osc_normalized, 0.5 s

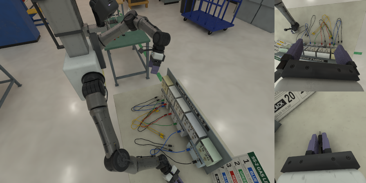R 398 -704 23, 46 -75 -47, -85 -53 0, 15. L 401 -165 524, -34 -21 -92, 17 94 -28, 94. Base. Camera 175 -768 1033, 13 66 -74, 96 -26 -6

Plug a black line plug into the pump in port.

[0.057, 0.063, 0.274, 0.001, 0.000, 0.251, 1.00, 0.000, 0.000, 0.000, 0.000, 0.000, 0.000, -1.00, 0.000, 0.000, 0.000]
